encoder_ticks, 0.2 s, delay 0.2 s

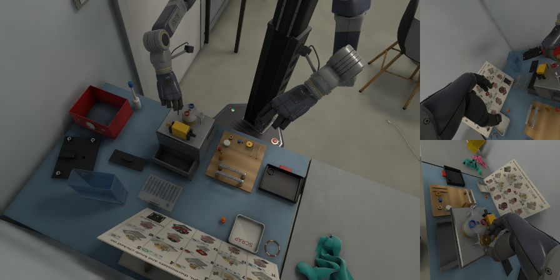R joints 36 35 -65 77 55 -64 -41, 510 -79 223, 0 -1 -100, 47 88 -1, 15, tips 12 29 124, 23 63 125, 6 55 125, -10 40 63, -21 40 57. L joints 74 24 -52 120 47 -84 -20, 458 269 414, 25 -9 -97, -91 33 -26, 64, tips 15 -7 125, 24 -86 126, 7 -86 126, -10 -41 66, -21 -39 59. Torso joints 810. Base. Camera 898 404 1068, -38 -30 -88, -67 74 4
2462,2447,1309,2923,2670,1320,1577,15,12,29,124,23,63,125,6,55,125,-10,40,63,-21,40,57,2891,2319,1462,3408,2579,1097,1816,64,15,-7,125,24,-86,126,7,-86,126,-10,-41,66,-21,-39,59,810,0,0,2048

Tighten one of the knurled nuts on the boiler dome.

2407,2282,1351,3065,2141,1323,2239,0,18,45,120,23,58,123,6,49,122,-10,40,59,-21,40,54,2891,2320,1463,3405,2581,1099,1814,64,15,-7,125,24,-86,126,7,-87,126,-10,-40,65,-21,-39,59,810,0,0,2048
